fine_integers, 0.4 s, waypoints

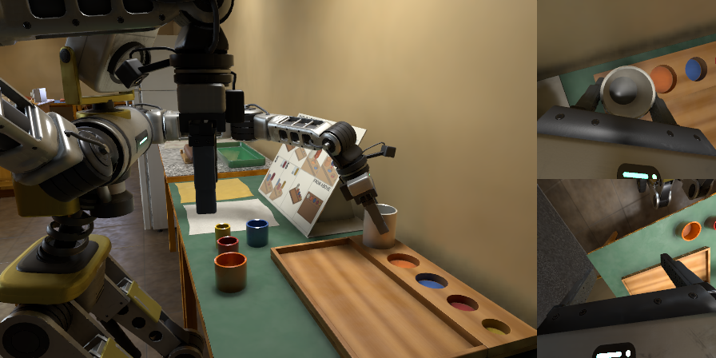R 262 -384 267, 0 0 -100, 0 100 0, 110. L 623 -67 79, 46 -14 -87, -29 -96 0, 70. Base. Camera 283 -836 399, 11 96 -27, 99 -12 0
26244,-38420,26696,1,31413,-1,11000,62331,-6671,7942,29405,-4367,7620,6979,0,0,0

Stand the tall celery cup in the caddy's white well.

26275,-38425,26676,2,31417,-2,11000,62341,-6670,7742,29417,-4359,7587,8103,-8,-3,1
